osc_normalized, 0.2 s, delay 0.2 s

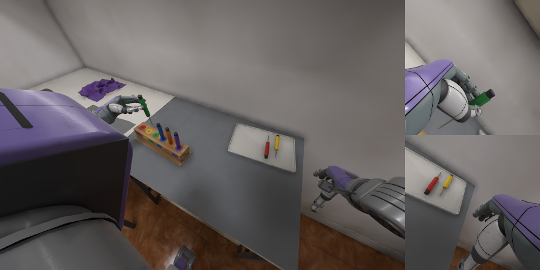R 457 -158 915, 0 0 -100, 100 0 0, 96, tips 15 -12 123, 21 106 124, 4 106 125, -13 107 122. L 353 456 1031, 63 -78 -6, -78 -63 -2, 12, tips 15 -33 124, 24 -60 126, 6 -60 125, -10 -43 56. Base. Head 34 49. Camera 144 44 1328, 54 37 -75, 57 -82 0

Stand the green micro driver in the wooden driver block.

[0.000, 0.000, 0.000, 0.000, 0.000, 0.000, -1.00, 0.000, 0.000, 0.000, 0.000, 0.000, 0.000, 0.000, 0.000, 0.000, 0.000, 0.000, 0.000, 0.003, -0.003, -0.097, 0.000, 0.000, 0.000, 1.00, 0.000, 0.000, 0.000, 0.000, 0.000, 0.000, 0.000, 0.000, 0.000, 0.000, 0.000, 0.000, 0.000, 0.000, 0.000, 0.000, 0.000]
